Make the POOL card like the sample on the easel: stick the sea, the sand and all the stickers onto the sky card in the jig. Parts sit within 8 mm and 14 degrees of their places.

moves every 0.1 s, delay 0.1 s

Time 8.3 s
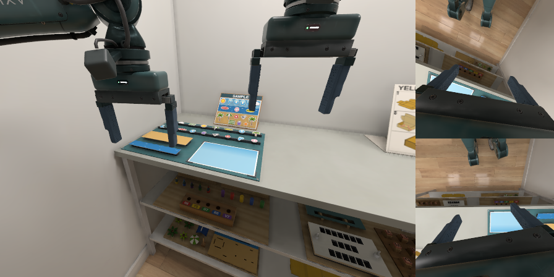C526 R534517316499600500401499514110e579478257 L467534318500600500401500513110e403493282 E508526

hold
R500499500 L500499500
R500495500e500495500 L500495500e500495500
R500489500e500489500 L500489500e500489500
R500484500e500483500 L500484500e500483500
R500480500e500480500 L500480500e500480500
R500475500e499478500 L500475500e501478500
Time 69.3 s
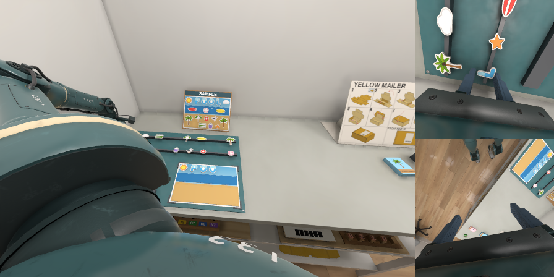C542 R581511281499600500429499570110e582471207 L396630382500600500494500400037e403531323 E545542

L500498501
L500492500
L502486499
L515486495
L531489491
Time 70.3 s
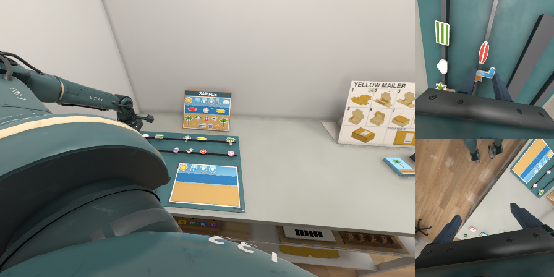C542 R581511281499600500429499570110e582471207 L422624375500600500494500400037e401525319 E545542

L556500484
L556500484
L555500484
L555500485500501500500
L555500485
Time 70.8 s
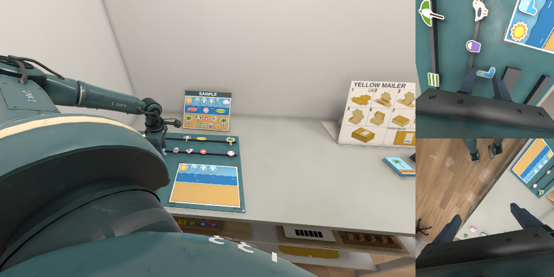C542 R581511281499600500429499570110e582471207 L451624367500600500494500400037e404529323 E545542

L555500485
L555500485
L555500485
L555500484
L556501485
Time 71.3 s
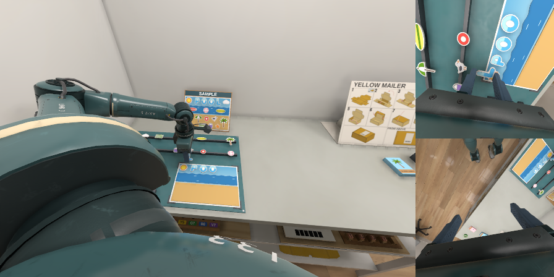C542 R581511281499600500429499570110e582471207 L483624359500600500493500400037e416546334 E545542

L555502485e537529518
L551506486e538527515
L546510487
L537513489
L528513492
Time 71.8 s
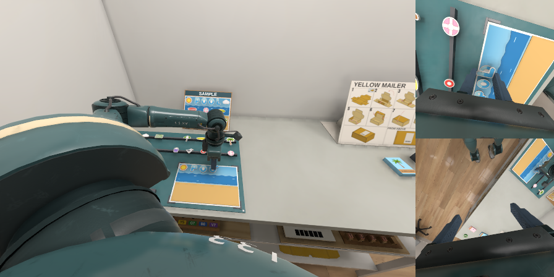C542 R581511281499600500429499570110e582471207 L509628352499600500493500400037e435561341 E545542

L515513496
L505512499
L499509500
L499505500
L500502500
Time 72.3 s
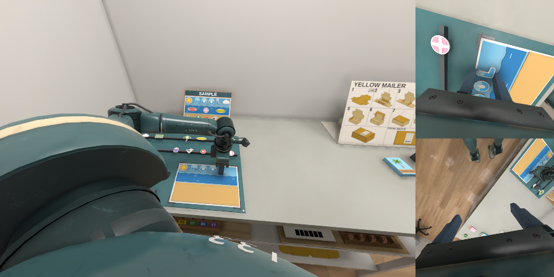C542 R581511281499600500429499570110e582471207 L512633351500600500493500400037e439564341 E545542

hold
hold
hold
L500500500500500500505
hold
hold
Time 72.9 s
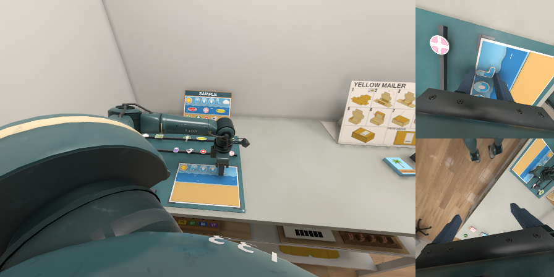C542 R581511281499600500429499570110e582471207 L512633351500600500493500400042e439564341 E545542

hold
L500497500
L500492500
L500491500500500500481
hold
hold
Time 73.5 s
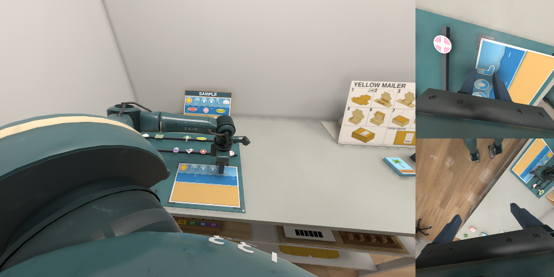C542 R581511281499600500429499570110e582471207 L512631351500600500493500400031e439564342 E545542

hold
L500502500
L500506500
L500509500
L500508500
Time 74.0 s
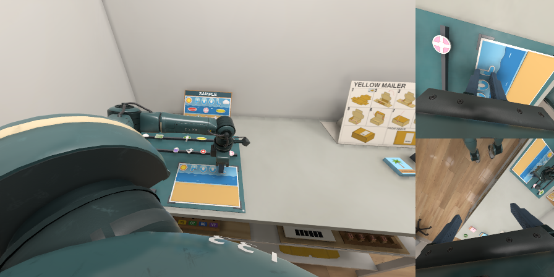C542 R581511281499600500429499570110e582471207 L512633351500600500493500400023e439564341 E545542

hold
L500504500
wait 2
L500497500
L498489501500500500515
L489480506
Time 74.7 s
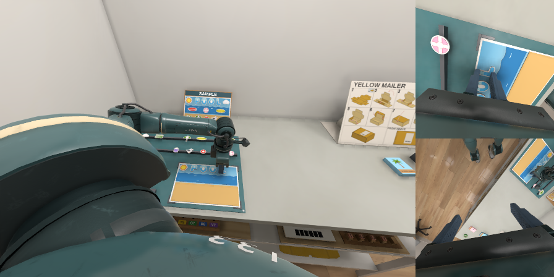C542 R581511281499600500429499570110e582471207 L512631351500600500493500400025e439564341 E545542

L478476512
L465483519
L455493524
L451499527
L450500528
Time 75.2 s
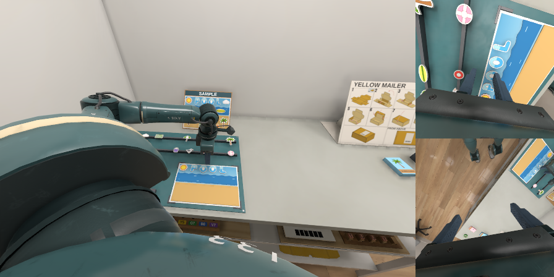C542 R581511281499600500429499570110e582471207 L496624360500600500493500400038e428555339 E545542

L450500528
L450500528
L450500528
L450500528
L450500528
